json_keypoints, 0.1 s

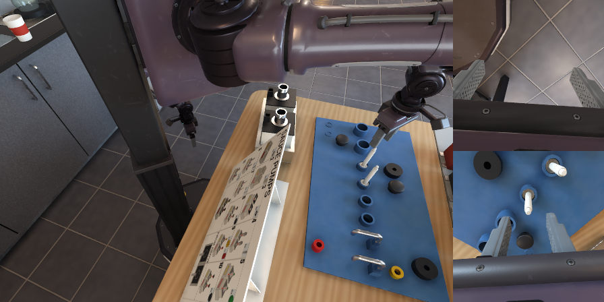R 527 -256 931, 0 0 -100, -99 -12 0, 44. L 60 330 544, 0 0 -100, 0 100 0, 110. Base. Camera -48 -532 1478, 20 59 -78, 93 -36 -3
{"right": {"points": [526.6, -255.6, 1050.6, 558.5, -251.7, 930.6, 494.5, -259.6, 930.6]}, "left": {"points": [60.5, 329.9, 663.8, 60.2, 394.9, 543.8, 60.2, 264.9, 543.7]}, "base": [0.0, 0.0, 0.000]}

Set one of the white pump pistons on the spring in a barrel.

{"right": {"points": [526.5, -255.7, 1047.1, 558.5, -251.8, 927.1, 494.5, -259.7, 927.1]}, "left": {"points": [60.4, 330.0, 663.7, 60.2, 395.0, 543.7, 60.2, 265.0, 543.7]}, "base": [0.1, 0.2, 0.000]}
